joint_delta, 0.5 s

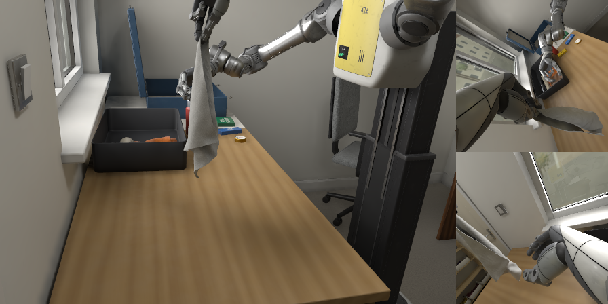R joints 34 50 -51 120 35 -31 96, 605 -43 300, -5 87 -48, 100 6 0, 30, tips 15 27 134, 26 74 135, 7 74 135, -11 43 71. L joints 121 70 -110 119 111 -30 -24, 629 143 482, 34 6 -94, -16 99 0, 0, tips 18 -46 134, 29 -54 136, 7 -50 133, -11 -47 60. Torso joints 831. Base. Camera 791 1065 551, -24 -90 -36, -97 23 5

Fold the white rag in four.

R695538320399791673318498t500501500i500499500m500499500r500500500 L500501501501502499498500t503471486i492516493m499510494r500500500 B500500500
